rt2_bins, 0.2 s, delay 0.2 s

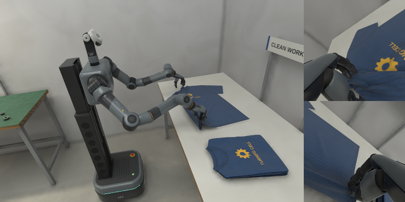R 705 -269 886, 8 0 -100, 100 2 8, 0, tips 15 38 123, 24 50 125, 6 51 124, -13 48 121. L 702 279 883, 1 0 -100, -95 -32 -1, 58, tips 17 -10 123, 27 -84 125, 6 -84 124, -16 -84 121. Base. Camera 338 -1242 1655, 5 86 -51, 99 -12 -11

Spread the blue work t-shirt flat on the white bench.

0 128 128 128 128 128 128 255 128 128 128 128 128 128 128 128 128 128 128 128 116 122 124 128 127 144 101 128 128 128 128 128 128 128 128 128 128 128 128 128 128 128
